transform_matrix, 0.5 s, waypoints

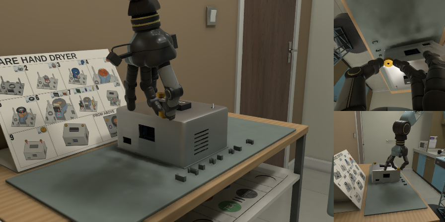R 599 122 160, -2 -21 -98, 99 -14 1, 22, tips 0 -27 176, 30 96 175, 0 19 178, -30 97 175. Camera 14 625 339, 73 -64 -24, -66 -75 -1
matrix: 0.142 0.990 -0.021 0.599 0.968 -0.143 -0.206 0.122 -0.207 0.009 -0.978 0.160; gripper: 0.022; thumb: 0.000 -0.027 0.176; index: 0.030 0.096 0.175; middle: 0.000 0.019 0.178; ring: -0.030 0.097 0.175

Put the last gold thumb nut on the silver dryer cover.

matrix: 0.411 0.908 -0.082 0.613 0.888 -0.420 -0.188 0.003 -0.206 0.004 -0.979 0.190; gripper: 0.008; thumb: 0.000 -0.020 0.174; index: 0.030 0.094 0.176; middle: 0.000 0.008 0.174; ring: -0.030 0.094 0.176
